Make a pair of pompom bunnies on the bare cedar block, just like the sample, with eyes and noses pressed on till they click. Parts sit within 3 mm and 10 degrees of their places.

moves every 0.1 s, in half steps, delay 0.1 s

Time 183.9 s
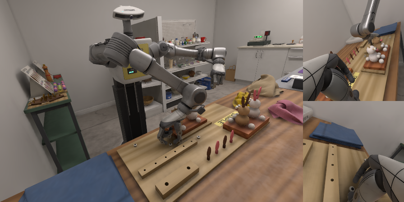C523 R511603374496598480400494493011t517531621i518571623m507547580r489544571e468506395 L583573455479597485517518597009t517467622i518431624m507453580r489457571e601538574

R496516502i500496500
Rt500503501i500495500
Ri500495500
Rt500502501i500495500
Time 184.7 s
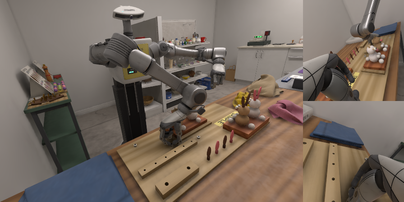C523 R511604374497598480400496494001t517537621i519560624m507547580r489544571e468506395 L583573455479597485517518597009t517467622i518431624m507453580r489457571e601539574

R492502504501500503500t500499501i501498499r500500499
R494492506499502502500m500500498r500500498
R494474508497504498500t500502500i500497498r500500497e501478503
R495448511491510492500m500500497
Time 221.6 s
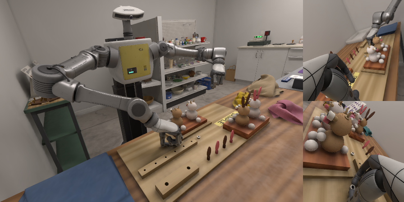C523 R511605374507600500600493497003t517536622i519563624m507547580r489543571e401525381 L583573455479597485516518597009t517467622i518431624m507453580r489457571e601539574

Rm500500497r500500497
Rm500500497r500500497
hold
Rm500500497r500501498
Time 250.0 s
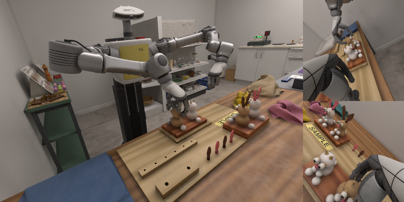C523 R522578402490598515577517438054t512512634i526580635m507584636r489543571e424506380 L583573455500600500565500576009t517467622i518431623m507453580r489457571e607499556

Rt502526496i499491498m500488497r500500497
Rt502532493i498485497m499485496r500500497
Rt502530494m499485496r500500497
Rt502524496i499487498m500487497
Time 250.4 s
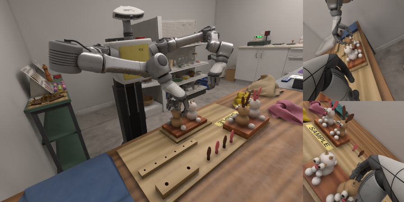C523 R522578402490598515577517438048t513517634i525579635m506583635r489543568e424506380 L583573455500600500565500576009t517467622i518431623m507453580r489457571e607499556

Rt500507499i500496499m501496499r500500501
Rt500499500i500501500m501501500
Rt500499500i500502500m500502500
Rt500499500i500502500
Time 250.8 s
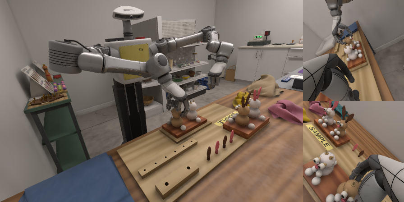C523 R522578402490598515577517438051t513515634i526581635m507584635r489543569e424506380 L583573455500600500565500576009t517467622i518431623m507453580r489457571e607499556

Ri500502500m500501500
Rt500497500i500503500m500503500
Rt499494500i500508500m500506500r500500501
Ri500509500m500506500r500500502
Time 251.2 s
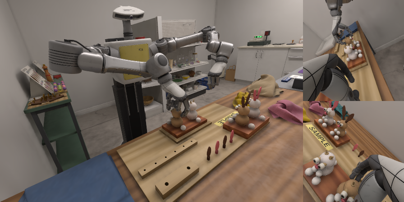C523 R522578402490598515577517438057t512513634i526584635m507587635r489543569e424506380 L583573455500600500565500576009t517467622i518431623m507453580r489457571e607499556

Rt500498500m500504500
hold
Rr500500501
R497500501
R497500501497504501500
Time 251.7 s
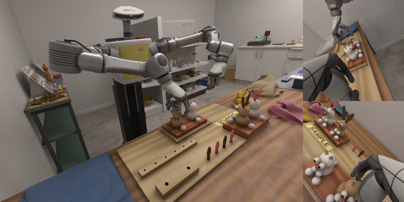C523 R522578402490598515577517438066t512509634i526592635m507592635r489543571e424506380 L583573455500600500565500576009t517467622i518431623m507453580r489457571e607499556

R496502502496512499500
R496504502492520497500
R496506502491528496500e519510501
R495508504488530497500
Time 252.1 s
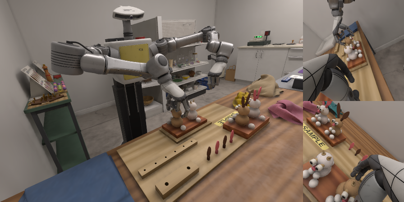C523 R521580402494599511567512427066t512509634i526592635m507592635r489543571e426508380 L583573455500600500565500576009t517467622i518431623m507453580r489457571e607499556

R498506503488530497500t500503500i499498500m500498500
R498504503491524496500t501506500i499495500m500495500
R496504502494516498500i500495500
Rt501505500i500495500m500495500
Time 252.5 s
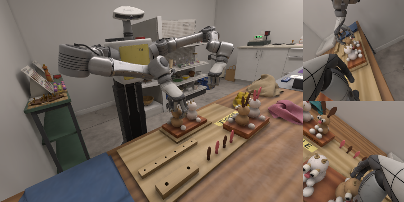C523 R521581402497600505553505416058t513514634i525588635m507588635r489543571e431510380 L583573455500600500565500576009t517467622i518431623m507453580r489457571e607499556

Rt501504500i500495500m500495500
Rt500499500i500495500m500495500
Ri500495500m499500500
Ri500495500m500501500
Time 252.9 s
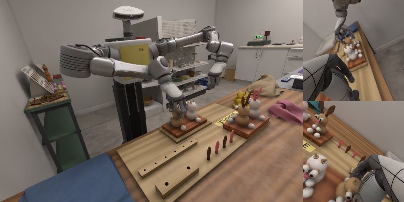C523 R521581402497600505553505415053t513513634i526582635m507583635r489543571e431510380 L583573455500600500565500576009t517467622i518431623m507453580r489457571e607499556

Rt500502500i500501500m500499500
Rt501511499i500498499m500495499r500500499
Rt501521498i499492499m500490498r500500497
Rt502530494i499486497m500486496r500500497
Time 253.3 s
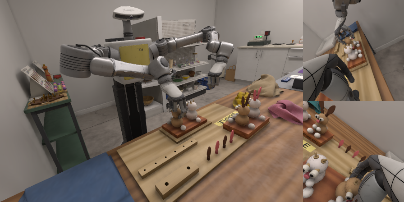C523 R521581402497600505553505415050t513516634i526581635m507583635r489543571e431510380 L583573455500600500565500576009t517467622i518431623m507453580r489457571e607499556

Rt502531493i498485497m500485496r500500497
Rt503533492i498484496m499483495r500500497
Rt502532493i498485497r500500497
Rt502532492m500485496r500501497
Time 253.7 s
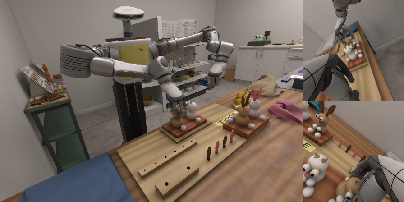C523 R521581402497600505553506415045t513518634i526578635m506580635r489544566e431510380 L583573455500600500565500576009t517467622i518431623m507453580r489457571e607499556

Rt502525495i499489498m501489497r500500498
Rt500509499i499497499m500496499r500500501
Rt500500499i500501500m499500500
Rt500500499m500501500
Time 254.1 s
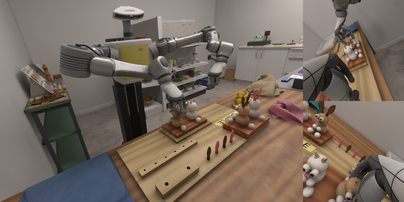C523 R521581402497600505553506415047t513516634i526578635m506580635r489544565e431510380 L583573455500600500565500576009t517467622i518431623m507453580r489457571e607499556

Rt500501500i500501500
Rt500500501i499501500m500501500
Rt500499501i499503500m500503500
Rt499495500i500509500m500508500r500500502
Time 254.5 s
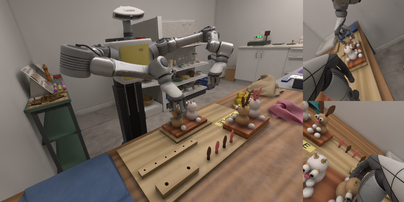C523 R521581402497600505553506415051t513514634i526580635m506582635r489544566e431510380 L583573455500600500565500576009t517467622i518431623m507453580r489457571e607499556

Rt499493500i500511500m501510500r500500504
Rt499496500
Rt500499500i500504500r500500503
hold
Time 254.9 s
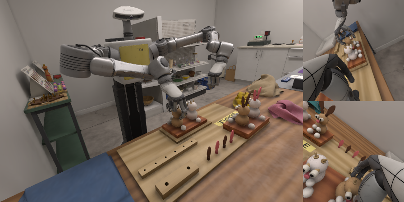C523 R521581402497600505553505415067t512509634i526591635m507592635r489544570e431510380 L583573455500600500565500576009t517467622i518431623m507453580r489457571e607499556

R497498501500502500500t500501500
R499498502502504501500
R499496502503506502500
R500492500504512505500
R503490499507516507500
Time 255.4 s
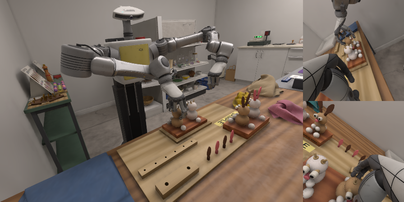C523 R522581402496600506549508413066t512510634i526592635m507592635r489544571e433510381 L583573455500600500565500576009t517467622i518431623m507453580r489457571e607499556

R504490501509518508500
R503490499509516508500t500501500i500498500m500498500
R501490498506514506500t501504500i500494500m500495500
R500494500502510504500m500495500
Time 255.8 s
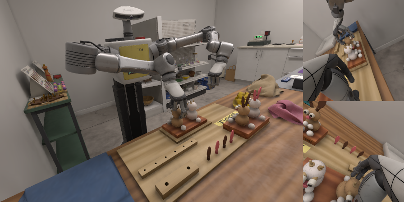C523 R522579402492599513539515409066t512510634i526591635m507592635r489544571e436508381 L583573455500600500565500576009t517467622i518431623m507453580r489457571e607499556

R499496502501504503500t501504500i500495500m500495500
Rt501504500i500495500m500495500
Rt501504500i500495500m500495500
Rt500499500i500495500m500501500
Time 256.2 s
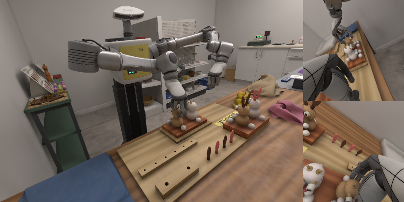C523 R523578402490598514534517408055t513514634i526584635m507585635r489544571e438507382 L583573455500600500565500576009t517467622i518431623m507453580r489457571e607499556

Rt500499500i500495500m500501500
Rt500505500i500499500m500497500
Rt501516498i499496499m500492498r500500498
Rt502527495i499490498m500487497r500500497
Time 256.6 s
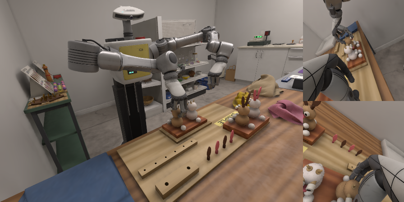C523 R523578402490598514535517408053t512513634i526581635m507585635r489544571e438507382 L583573455500600500565500576009t517467622i518431623m507453580r489457571e607499556

Rt503532493i498485497m500484496r500500497
Rt502531493r500500497
Rt503532492i498483496m499482495r500500497
Rt502524496i499487498m500486497
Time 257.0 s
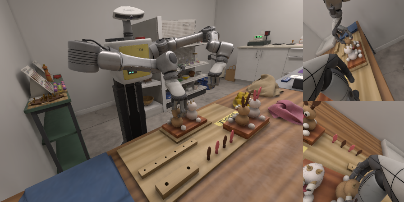C523 R523578402490598514535517408048t513518634i526580635m507583635r489544567e438507382 L583573455500600500565500576009t517467622i518431623m507453580r489457571e607499556

Rt500508499i499496499m500495499r500500501
Rt500499500i499501500m501500500r500500502
Ri499502500m500501500
Rm500501500
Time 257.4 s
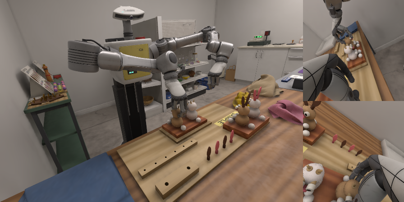C523 R523578402490598514535517408050t513516634i526581635m507584636r489544567e438507382 L583573455500600500565500576009t517467622i518431623m507453580r489457571e607499556

Rt500500499i500501500m500501500
Rt500498500i500503500m500503500
Rt499494500i500509500m500507500r500500501
Rt499494500i500510500r500500503
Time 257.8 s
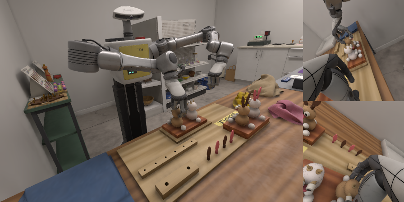C523 R523578402490598514535517408056t513514634i526584635m507587636r489544567e438507382 L583573455500600500565500576009t517467622i518431623m507453580r489457571e607499556

Rt499497500i500506500
Rr500500502
Rr500500501
Rr500500501
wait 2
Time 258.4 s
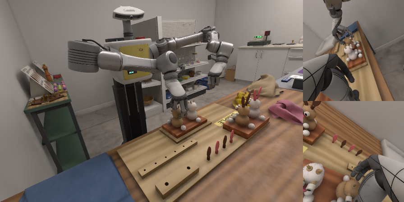C523 R523578402490598514535517408067t512510634i526592635m507592636r489544571e438507382 L583573455500600500565500576009t517467622i518431623m507453580r489457571e607499556

R497490501
R498480499e502486501
R501466496e497474501
R503456495e501470503
R515458503
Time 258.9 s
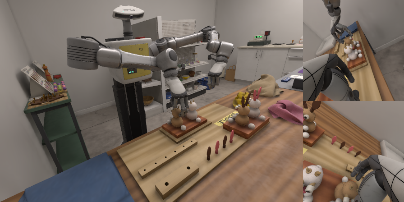C523 R523574401490598514535517408067t512510634i526592635m507592636r489544571e438502382 L583573455500600500565500576009t517467622i518431623m507453580r489457571e607499556

R529464514
R547482531
R562494544
R568504550
